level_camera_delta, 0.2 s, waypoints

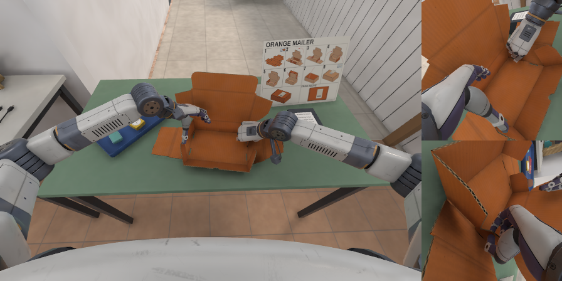R 157 587 429, 20 85 48, -98 17 12, 0, tips 18 36 105, 20 50 107, 6 45 63, -10 42 56, -22 42 51. L -53 494 395, 20 97 -16, -65 1 -76, 96, tips 15 17 120, 21 -111 122, 4 -111 123, -12 -112 119, -27 -106 101. Base. Head 0 55. Camera 1404, 0 81 58, 100 0 0

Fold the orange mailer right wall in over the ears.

R500505500499500499500t501509496i501492494m500500500r500500500l501499501 L492501503491481497500t500502499i500498498m500498499r500497499l500496497 B500500500
